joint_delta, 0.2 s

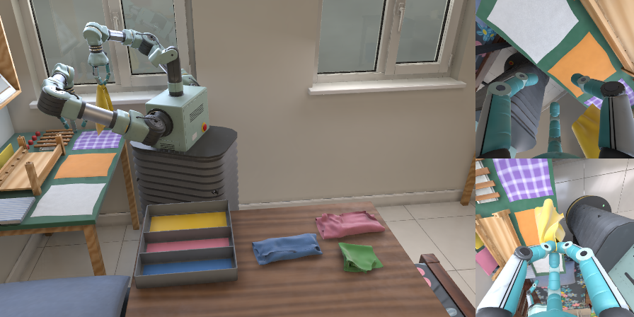R joints 128 20 -94 78 -105 133 28, 472 -89 395, 0 0 -100, -97 26 0, 2, tips 0 -6 147, 4 6 147, -11 6 141. L joints 126 39 -105 106 -97 111 35, 441 189 280, 0 0 -100, 99 13 0, 60, tips 0 38 146, 33 -20 147, -33 -19 146. Torso joints 240. Base. Camera -767 1514 973, 29 -84 -47, -95 -31 -2

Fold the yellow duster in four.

R500501500501500500500518t500525483i471479473m517491490 L500500500500500500501499t500501500i500500500m500500500 B483489568
